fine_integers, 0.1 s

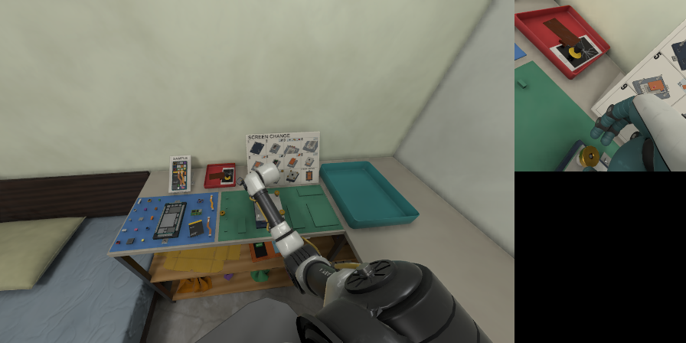R 550 -337 86, 0 0 -100, 97 -24 0, 32, tips 15 23 124, 24 70 125, 6 70 125, -10 41 65, -22 40 58. Base. Head -32 40. Camera 72 -49 695, 64 -40 -65, -52 -85 1
55008,-33739,8592,-24733,-19302,9,3164,1457,2324,12406,2379,6979,12546,604,6998,12496,-977,4063,6541,-2179,3968,5839,0,0,0,-5509,6981

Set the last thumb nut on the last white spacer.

54950,-33845,8571,-24730,-19300,19,3168,1413,2273,12410,2341,6945,12522,603,7034,12493,-981,4088,6512,-2133,3864,5968,-22,-13,-5,-5480,6984
